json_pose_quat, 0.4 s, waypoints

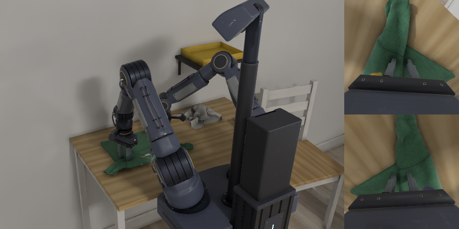R 488 -4 17, 3 -1 -100, -90 43 -3, 30. L 485 197 17, 3 2 -100, 90 44 3, 30. Base. Camera -840 767 985, 75 -46 -47, -52 -86 2
{"right": {"position": [0.488, -0.004, 0.017], "rotation": [0.008, -0.532, 0.847, -0.012], "gripper": 0.030}, "left": {"position": [0.485, 0.197, 0.017], "rotation": [0.007, 0.528, 0.849, 0.014], "gripper": 0.030}, "base": [0.000, 0.000, 0.000]}

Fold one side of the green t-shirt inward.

{"right": {"position": [0.485, -0.003, 0.016], "rotation": [0.022, -0.531, 0.846, -0.038], "gripper": 0.021}, "left": {"position": [0.483, 0.196, 0.016], "rotation": [0.023, 0.530, 0.847, 0.034], "gripper": 0.021}}
